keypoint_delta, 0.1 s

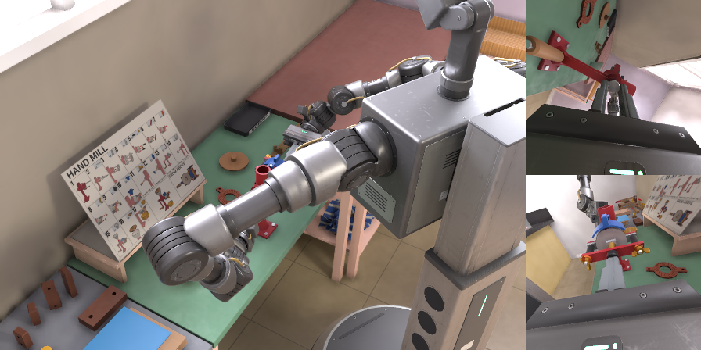R 72 1084 1316, -51 18 -84, -86 0 52, 0. L -37 1077 1124, 19 10 98, -21 -97 14, 20. Base. Camera 1908, 0 65 76, 100 0 0

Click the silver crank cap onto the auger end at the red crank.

R501500502504500498497500502 L499500500504509498499488501 B500500500
